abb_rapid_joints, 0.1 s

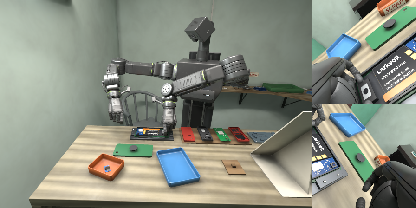R joints 111 75 -113 108 100 -49 -10, 504 -302 62, 0 1 -100, 78 63 0, 6, tips 15 26 90, 15 52 92, 6 37 62, -8 34 55, -18 33 50. L joints 110 -7 -114 102 -107 81 -46, 435 -105 15, 2 -7 -100, -94 -35 1, 21, tips 13 -16 90, 15 -62 90, 5 -38 53, -9 -36 47, -19 -35 43. Torso joints 671. Base. Camera 1083 74 441, -87 -30 -38, -34 94 2
T_ROB_R: MoveAbsJ [110.5,74.9,-112.5,107.7,100.0,-49.0,-9.5], vmax, fine, tool0;
T_ROB_R: g_MoveTo 5.8;
T_ROB_R: Set_thumb [15.0,26.2,90.3];
T_ROB_R: Set_index [15.2,52.3,91.9];
T_ROB_R: Set_middle [5.5,36.9,62.2];
T_ROB_R: Set_ring [-8.1,33.6,55.5];
T_ROB_R: Set_little [-17.7,32.7,49.9];
T_ROB_L: MoveAbsJ [109.9,-7.0,-113.6,102.2,-106.9,81.3,-46.3], vmax, fine, tool0;
T_ROB_L: g_MoveTo 21.1;
T_ROB_L: Set_thumb [13.5,-16.0,89.9];
T_ROB_L: Set_index [15.3,-61.8,90.3];
T_ROB_L: Set_middle [5.3,-37.6,52.6];
T_ROB_L: Set_ring [-8.7,-36.1,46.8];
T_ROB_L: Set_little [-18.7,-35.2,43.1];
Set_torso [671.0];
Set_base [0.0,0.0,0.0];

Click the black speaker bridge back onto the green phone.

T_ROB_R: MoveAbsJ [110.7,75.1,-112.4,107.9,100.0,-49.2,-9.4], vmax, fine, tool0;
T_ROB_R: g_MoveTo 5.9;
T_ROB_R: Set_thumb [15.0,26.3,90.3];
T_ROB_R: Set_index [15.2,51.5,92.0];
T_ROB_R: Set_middle [5.5,36.8,61.4];
T_ROB_R: Set_ring [-8.1,34.4,55.1];
T_ROB_R: Set_little [-17.5,32.6,49.7];
T_ROB_L: MoveAbsJ [110.4,-6.8,-113.2,102.3,-106.3,81.6,-46.7], vmax, fine, tool0;
T_ROB_L: g_MoveTo 6.0;
T_ROB_L: Set_thumb [14.5,-29.7,86.4];
T_ROB_L: Set_index [16.4,-46.5,85.9];
T_ROB_L: Set_middle [5.3,-37.6,52.5];
T_ROB_L: Set_ring [-8.9,-36.3,47.2];
T_ROB_L: Set_little [-18.3,-34.7,43.6];
Set_base [0.0,-0.1,0.0];
